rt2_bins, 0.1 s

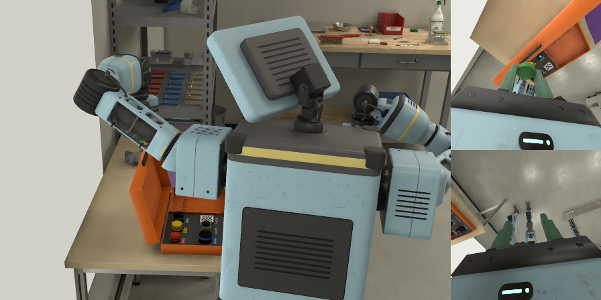R 354 -141 298, 0 0 -100, 1 -100 0, 58. L 348 531 321, -10 -9 -99, 68 -73 0, 36. Base. Camera -1269 -52 1052, 89 17 -41, 20 -98 3

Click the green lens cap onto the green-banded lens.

0 128 128 128 128 128 128 120 128 123 129 127 129 116 189 128 128 128
